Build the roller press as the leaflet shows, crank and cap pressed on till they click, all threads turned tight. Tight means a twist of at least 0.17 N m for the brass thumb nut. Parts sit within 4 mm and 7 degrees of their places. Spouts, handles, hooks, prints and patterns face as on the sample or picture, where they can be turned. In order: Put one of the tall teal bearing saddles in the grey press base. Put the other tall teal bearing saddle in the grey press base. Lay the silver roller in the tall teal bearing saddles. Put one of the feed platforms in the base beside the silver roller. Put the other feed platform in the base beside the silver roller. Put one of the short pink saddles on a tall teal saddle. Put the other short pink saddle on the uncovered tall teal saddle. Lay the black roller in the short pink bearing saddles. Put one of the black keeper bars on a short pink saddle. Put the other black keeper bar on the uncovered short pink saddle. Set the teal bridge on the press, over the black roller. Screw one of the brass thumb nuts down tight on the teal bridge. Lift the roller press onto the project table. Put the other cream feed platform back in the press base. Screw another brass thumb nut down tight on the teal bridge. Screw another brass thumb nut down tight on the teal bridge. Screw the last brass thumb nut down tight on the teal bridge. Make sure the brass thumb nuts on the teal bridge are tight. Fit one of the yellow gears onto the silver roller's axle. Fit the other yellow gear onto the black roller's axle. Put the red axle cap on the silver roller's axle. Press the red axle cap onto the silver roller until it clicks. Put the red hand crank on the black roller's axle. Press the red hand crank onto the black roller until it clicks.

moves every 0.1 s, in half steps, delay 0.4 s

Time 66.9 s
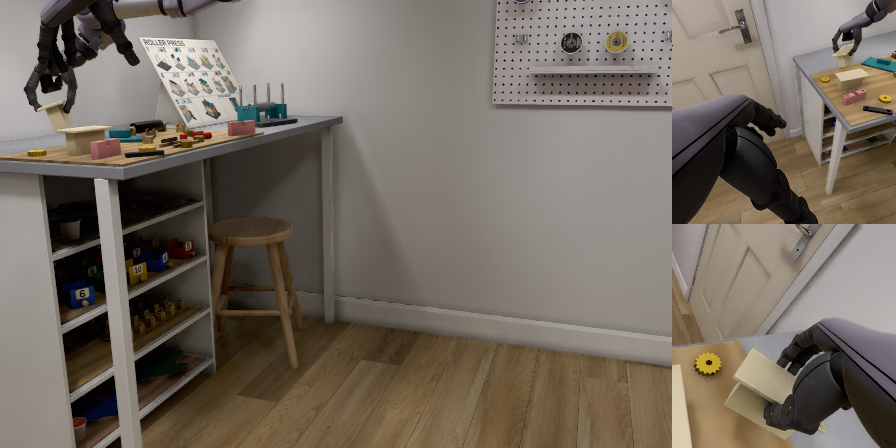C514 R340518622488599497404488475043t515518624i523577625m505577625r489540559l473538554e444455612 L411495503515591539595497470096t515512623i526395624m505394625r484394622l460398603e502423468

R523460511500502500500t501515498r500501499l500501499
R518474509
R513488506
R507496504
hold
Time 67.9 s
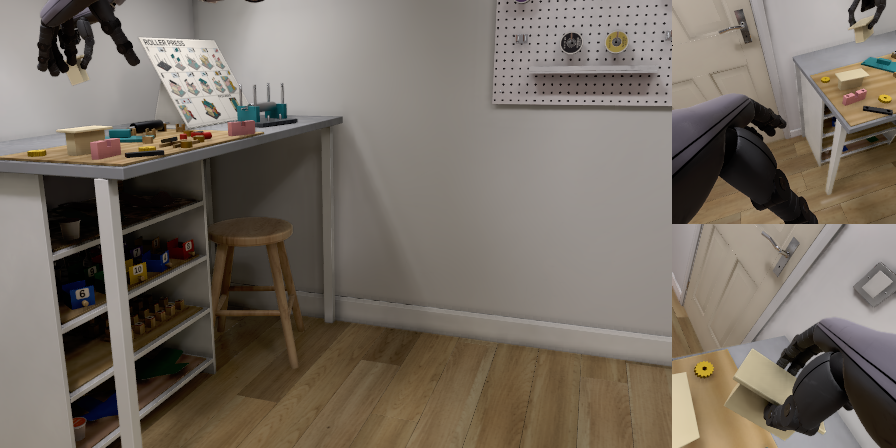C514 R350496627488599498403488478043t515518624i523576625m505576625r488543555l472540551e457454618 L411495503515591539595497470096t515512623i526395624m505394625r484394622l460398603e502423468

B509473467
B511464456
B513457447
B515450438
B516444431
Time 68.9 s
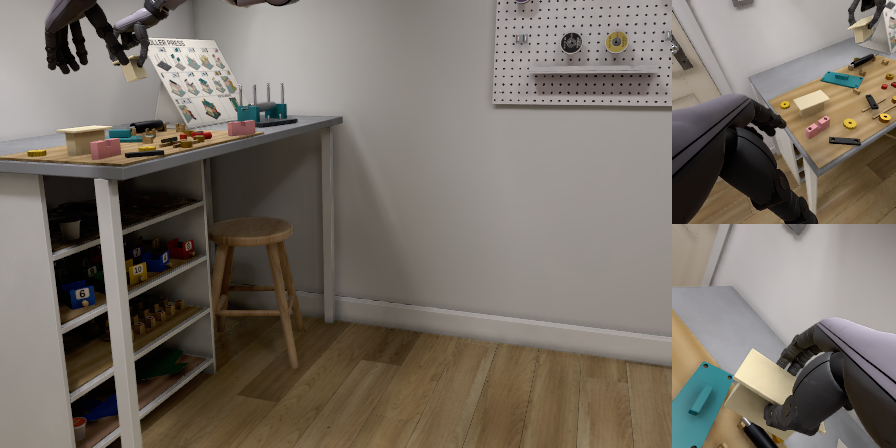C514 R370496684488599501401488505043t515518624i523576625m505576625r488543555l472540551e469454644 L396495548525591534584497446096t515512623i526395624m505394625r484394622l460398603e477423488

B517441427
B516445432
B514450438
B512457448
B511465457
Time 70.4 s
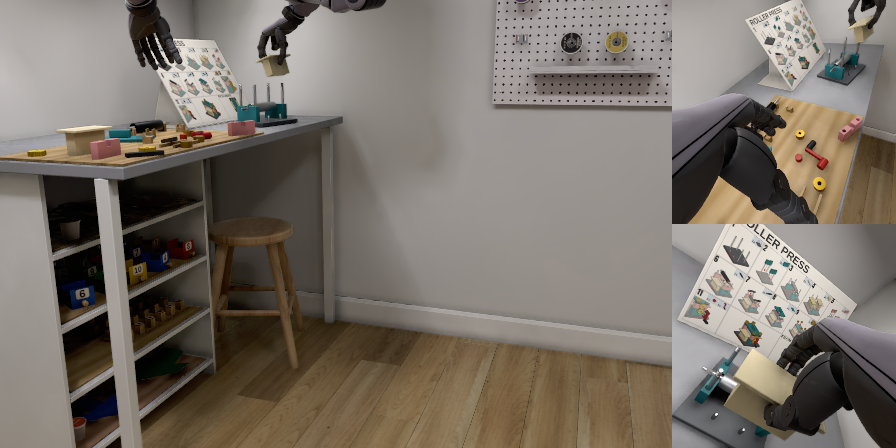C514 R449496771490599507417488555043t515518624i523576625m505576625r488543555l472540551e518454689 L404495641538591517546497411096t515512623i526395624m505394625r484394622l460398603e443423552

R499570502
R500570500
R500564500
R502552501
R502542501500500500500
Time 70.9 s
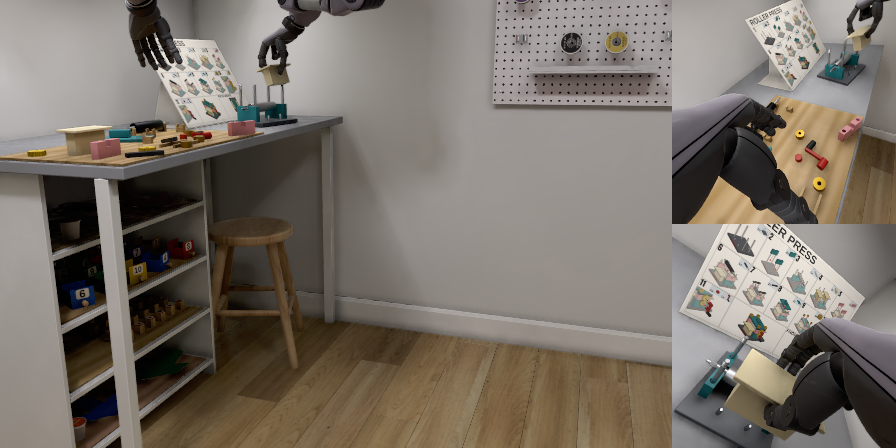C514 R449505772490599507417488555043t515518624i523576625m505576625r488543555l472540551e517454688 L404495641538591517546497411096t515512623i526395624m505394625r484394622l460398603e443423552

R500528500
R500518500
R500508500
hold
hold
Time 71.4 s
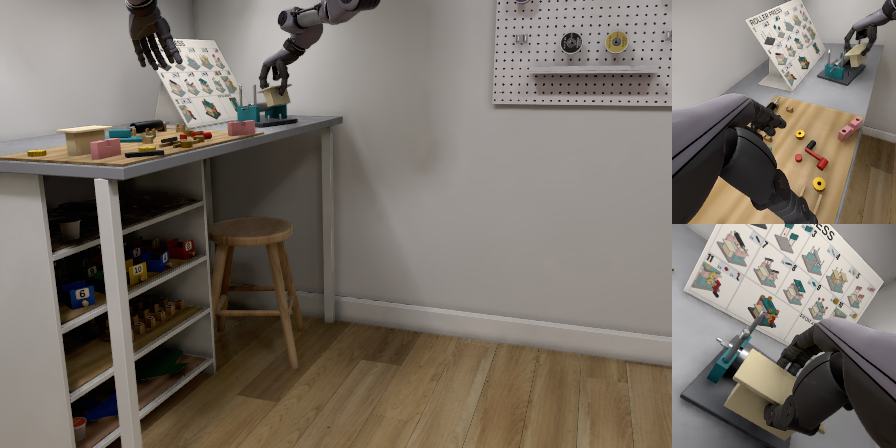C514 R449520772490599507417488555043t515518624i523576625m505576625r488543555l472540551e514454689 L404495641538591517546497411096t515512623i526395624m505394625r484394622l460398603e443423552

hold
hold
hold
R498500499
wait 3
R500500500500500504500
R503502499504498511500
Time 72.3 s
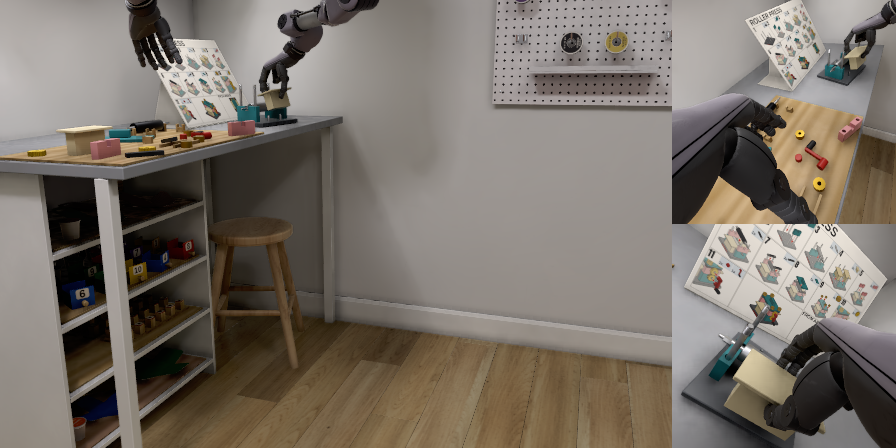C514 R449521772490599507417488555043t515518624i523576625m505576625r488543555l472540551e513454690 L404495641538591517546497411096t515512623i526395624m505394625r484394622l460398603e443423552

R506506496508498520500
R507508495513498529500
R506510496512498526500
R505510498506500514500
R502510501504500506500
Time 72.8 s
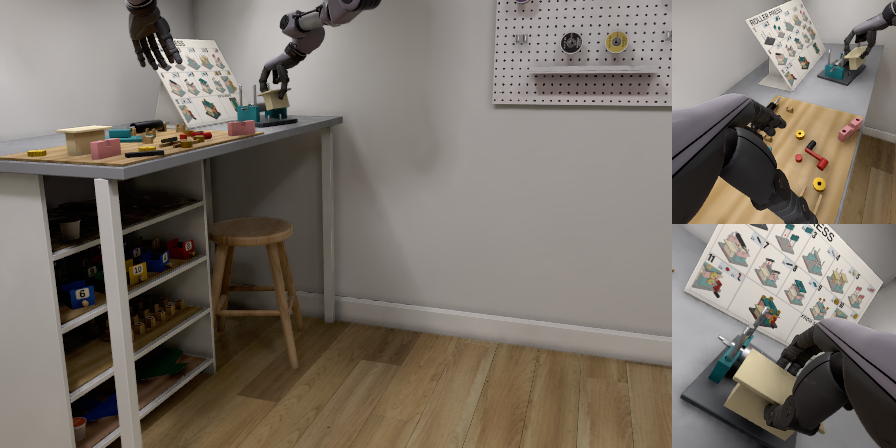C514 R449522772484598509417482554043t515518624i523576625m505576625r488543555l472540551e515454690 L404495641538591517546497411096t515512623i526395624m505394625r484394622l460398603e443423552

R500512500500500504500
R502512501
R500510500
R500510500
R501514498500500500500
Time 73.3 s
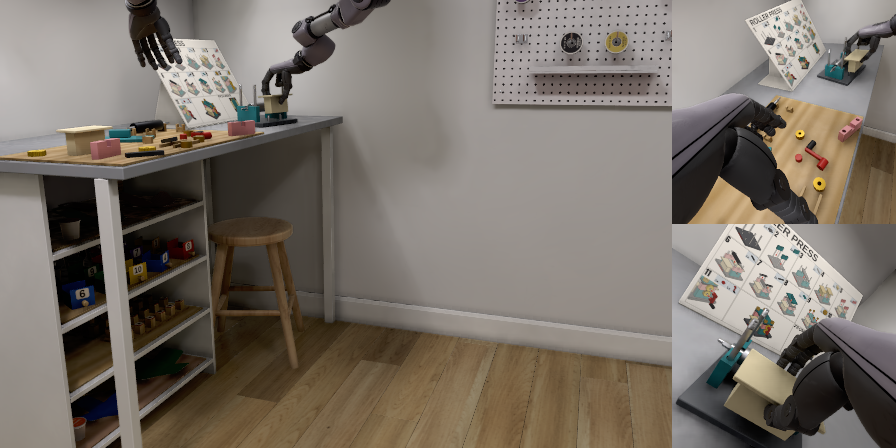C514 R450524771469594515421466551043t515518624i523576625m505576625r488543555l472540551e521453690 L404495641538591517546497411096t515512623i526395624m505394625r484394622l460398603e443423552

R501498498
R499494497
hold
hold
hold
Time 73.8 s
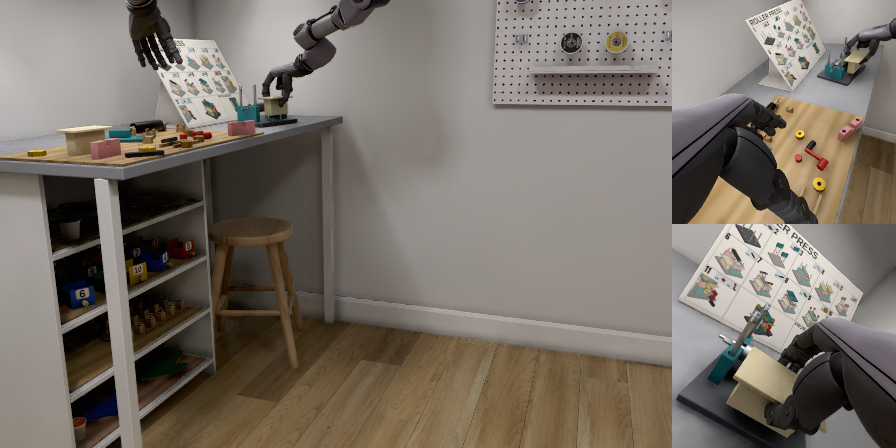C514 R450526772469594515422465551041t515519624i523576625m505576625r488543555l472540551e521453691 L404495642538591517546497411096t515512623i526395624m505394625r484394622l460398603e443423552

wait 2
R499498497
hold
R500498500
R499500502
R499506502
R500510500
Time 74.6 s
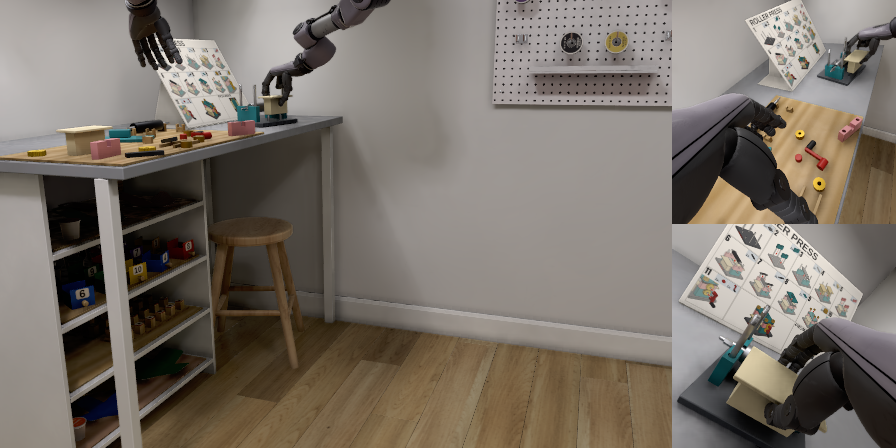C514 R449525771469594515421465551041t515519624i523576626m505576625r488543555l472540551e521453690 L404495641538591517546497411096t515512623i526395624m505394625r484394622l460398603e443423552

R500510500
R500512500
R500514500t501512498i500490498m499492498l500501500
hold
Ri500490498m499497500
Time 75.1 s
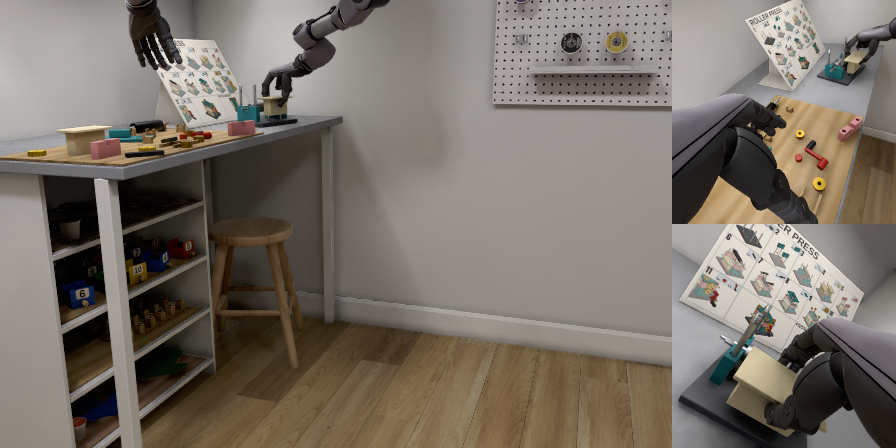C514 R449526771468594515422465551041t515519624i523576625m505576625r488543555l472540551e521453691 L404495641538591517546497411096t515512623i526395624m505394625r484394622l460398603e443423552

hold
hold
hold
R501500498t501507499i500492499
R504500497t500503500i500497500m500499500
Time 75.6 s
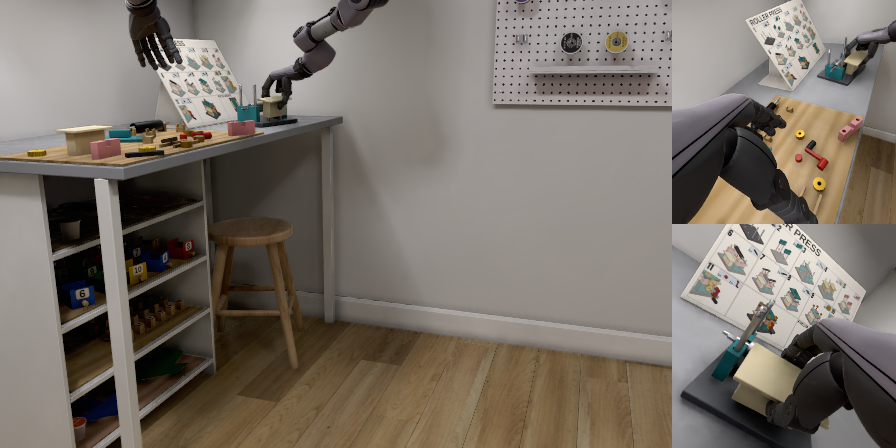C514 R449528771469594515421465551036t515522623i523575625m505572625r488543555l472541551e520453692 L404495641538591517546497411096t515512623i526395624m505394625r484394622l460398603e443423552

R504500497t500499500i500501500m500501500
R506498496
Rm500501500
R504498497t500499500i500500499m500501500
R503496499t500498500i500502500m500503500
R503494499t500499500i500501500m500501500
R500482500t500496500i500504500m500505500r500500501l500500501
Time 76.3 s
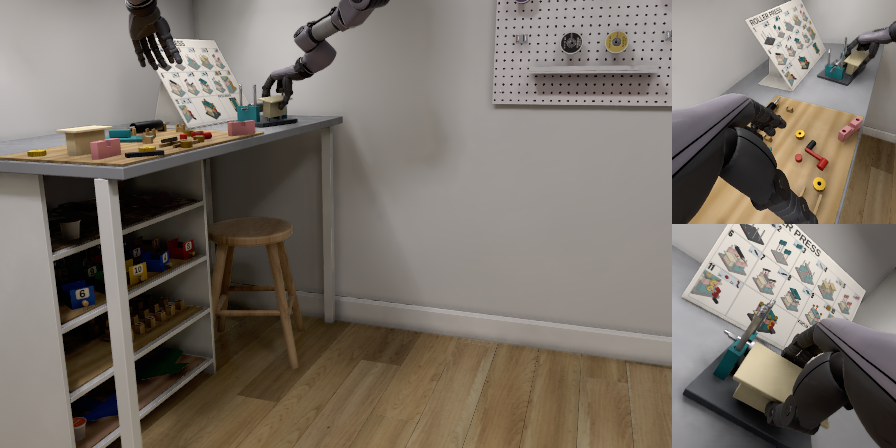C514 R450528771469594515422465551039t515520623i523578625m505572625r488543555l472541551e521453691 L404495641538591517546497411096t515512623i526395624m505394625r484394622l460398603e443423552

R500466500t500490500i501507500m500509500r500499505l500499504
R500446500t501485501i501509501m500513500l501497506
R500434500t501484501i501509501m500513500r500499505l501498506
R500432500t500493500i500505500m500507500r500499505
R500440500t500499500i500501500r500499505l500500502
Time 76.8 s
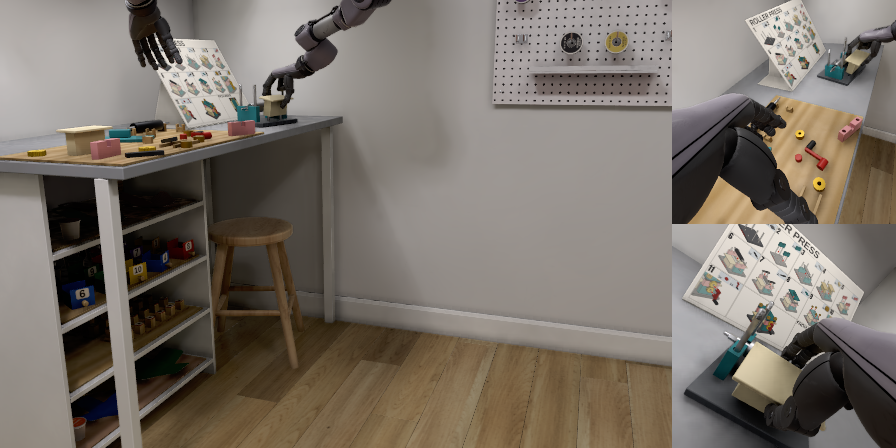C514 R451526770469594515421465551045t514518623i523580625m505575625r488543556l472541551e522453690 L404495641538591517546497411096t515512623i526395624m505394625r484394622l460398603e443423552

R500450500t500502500
R500460500
R500472500t500501500
R500482500
hold
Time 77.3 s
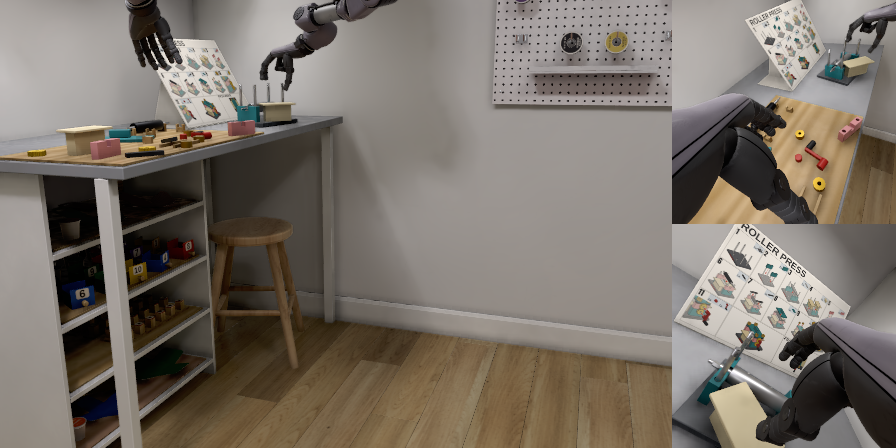C514 R451510770469594515421466551074t515502624i524590626m505590625r489541564l473538559e527452686 L404495641539591517546497411096t515512623i526395624m505394625r484394622l460398603e443423552

hold
hold
hold
hold
B500500503
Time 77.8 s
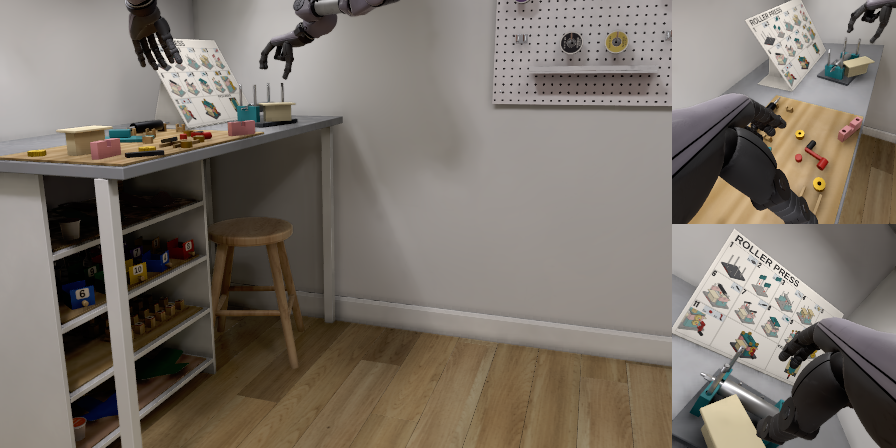C514 R451503770469594515421465551072t515503624i524590626m505590625r489541566l473538559e529451686 L404495641538591517546497411096t515512623i526395624m505394625r484394622l460398603e443423552

B500500508
B500500515
B500500521
B500500527
B500500532
B500500538
B500500543
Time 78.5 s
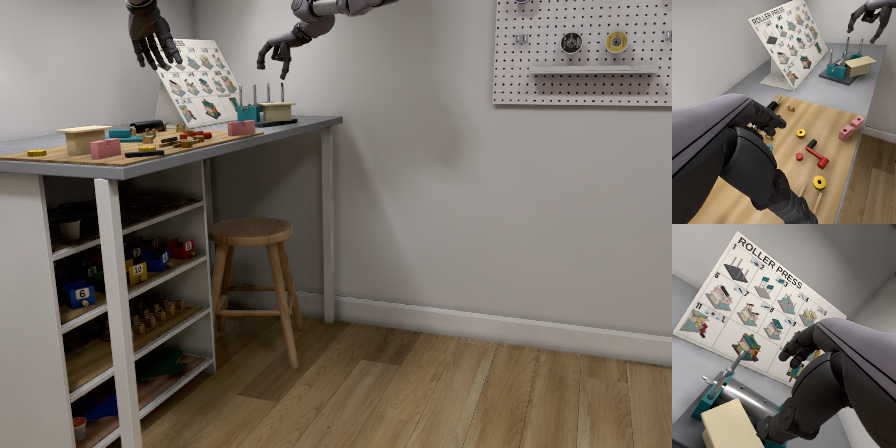C514 R448503770468594514420465550072t515503624i524590626m505590625r489541566l473538559e528451687 L404495640538591518548497412096t515512623i526395624m505394625r484394622l460398603e445423551

B500500549
B501500553
B501500558
B500500563
B500500568
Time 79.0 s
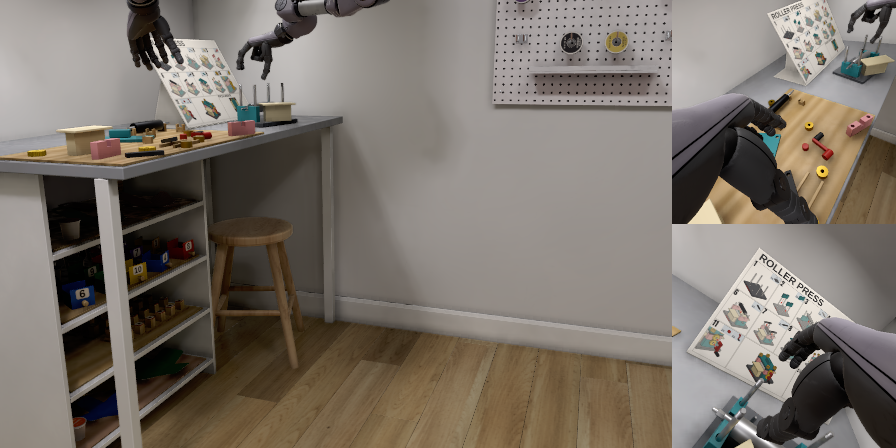C514 R432503766467594510415466539072t515503624i524590626m505590625r489541566l473538559e522451694 L405495632535591523559497419096t515512623i526395624m505394625r484394622l460398603e457423549

R501500498 B500500571
B500500574
B500500576
B501500581
B501500582
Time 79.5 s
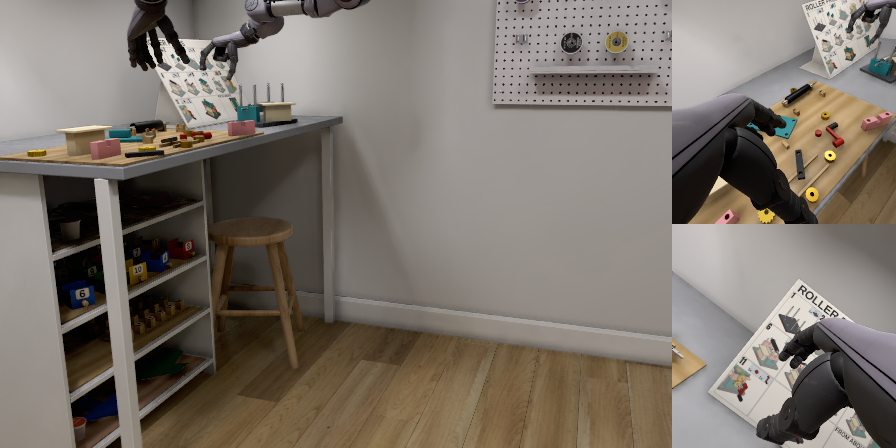C514 R405504755465594503408466519072t515503624i524590626m505590625r489541566l473538559e509451705 L409495618530591530575497434096t515512623i526395624m505394625r484394622l460398603e477423549

B500501585
B500501586
B500500585
B500500585
B500500587
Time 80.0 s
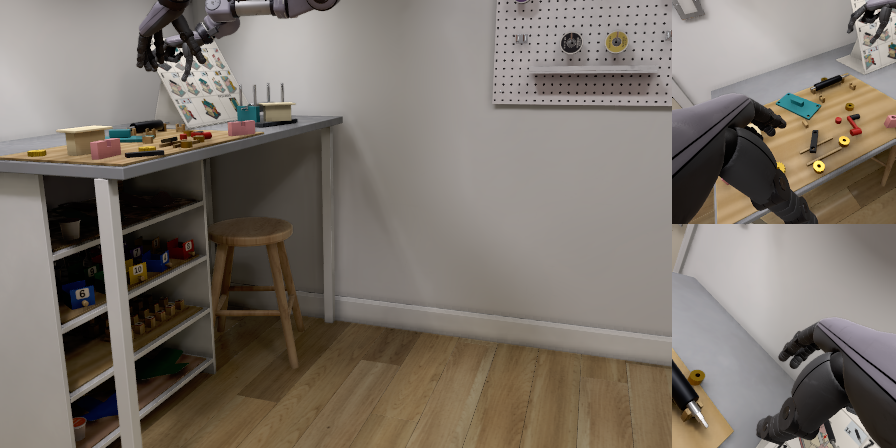C514 R375503733466594493406466492072t515503624i524590626m505590625r489541566l473538559e489451714 L418495603520591537591497458096t515512623i526395624m505394625r484394622l460398603e504423556

B501500588
B501500584
B500500583
B500500582
B500500582
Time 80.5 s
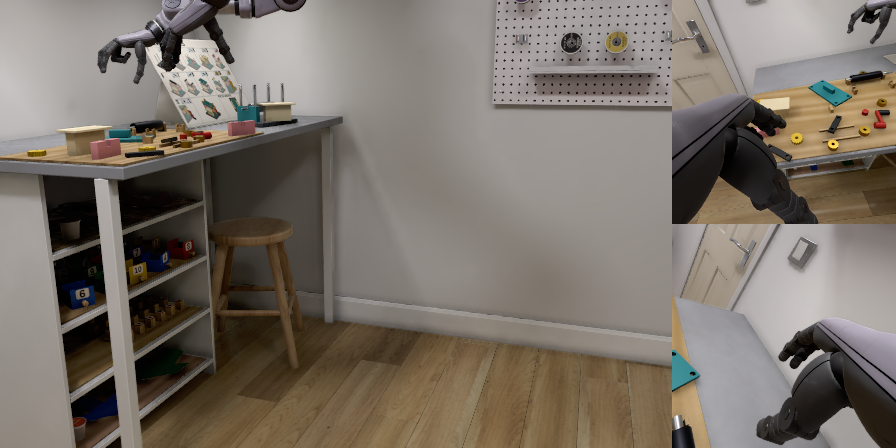C514 R351504698470594482414466462072t515503624i524590626m505590625r489541566l473538559e465451717 L433495589507591542599497490096t515512623i526395624m505394625r484394622l460398603e529423572

B500500579
B500500577
B501500573
B501500569
B500500565
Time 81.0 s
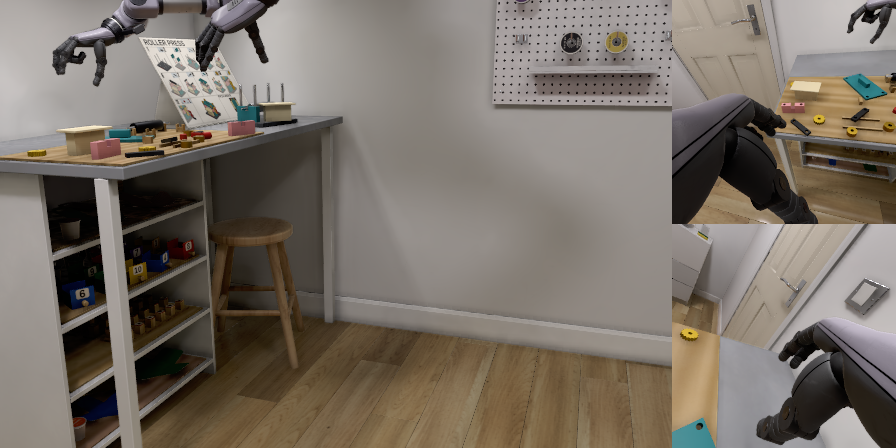C514 R339504660477594474430466438072t515503624i524590626m505590625r489541566l473538559e442451713 L451495581494591542598497521096t515512623i526395624m505394625r484394622l460398603e548423594

B500500560
B500500556
B500500550
B500500545
B500500541
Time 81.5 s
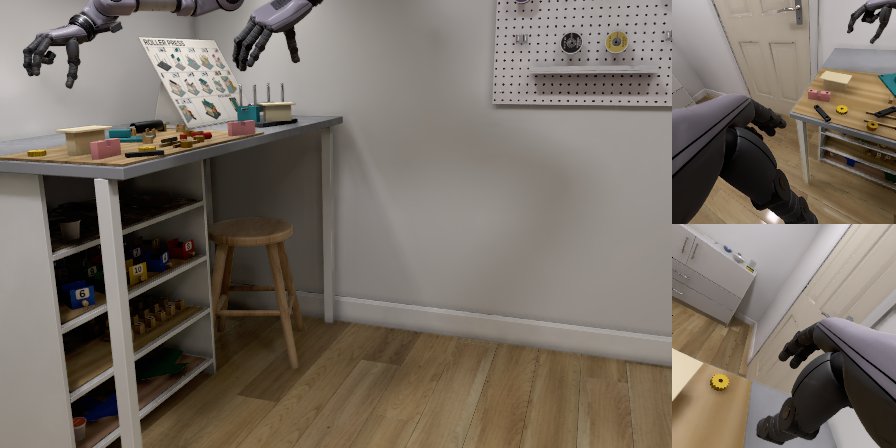C514 R339503625485594469449466421072t515503624i524590626m505590625r489541566l473538559e424451704 L468495579483591538589497546096t515512623i526395624m505394625r484394622l460398603e557423617

B500500536
B500500529
B500500523
B500500517
B501500511
